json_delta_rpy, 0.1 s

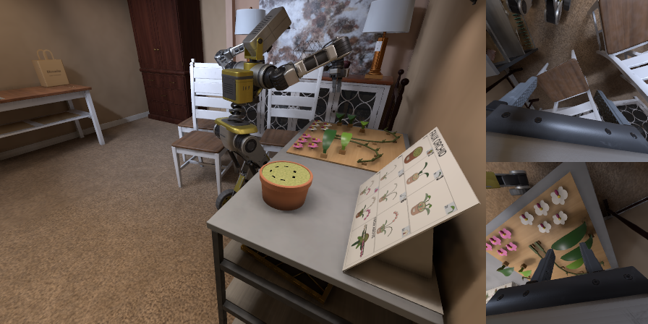R 472 -269 993, -6 -19 -98, 99 15 -9, 48. L 302 280 1046, 14 0 -99, 0 100 0, 110. Base. Camera -801 -1104 1244, 51 73 -46, 82 -57 0

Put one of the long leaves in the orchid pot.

{"right": {"position": {"x": 4.7, "y": -2.3, "z": -5.3}, "rotation": {"roll": 0.2, "pitch": -0.3, "yaw": -3.8}}}
